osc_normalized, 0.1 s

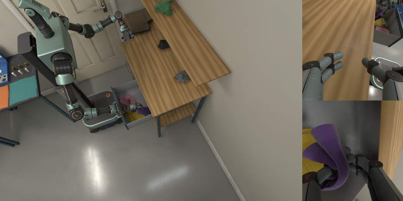R 469 -423 744, 75 5 -66, 66 -1 75, 12, tips 0 -33 145, 12 -4 144, -12 -4 145. L 579 219 910, 9 -73 -68, -96 -24 12, 39, tips 0 28 145, 12 -28 146, -12 -27 147. Base. Camera 413 -1068 2148, 10 43 -90, 94 -35 -6

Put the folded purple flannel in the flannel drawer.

[-0.028, -0.004, -0.007, -0.001, 0.029, 0.000, 1.00, 0.000, 0.000, 0.000, 0.000, 0.000, 0.000, 0.000, 0.000, 0.000, 0.000, 0.000, 0.000, 0.000, 0.000, 0.000, 0.39, 0.000, 0.000, 0.000, 0.000, 0.000, 0.000, 0.000, 0.000, 0.000, 0.000, 0.000, 0.000]
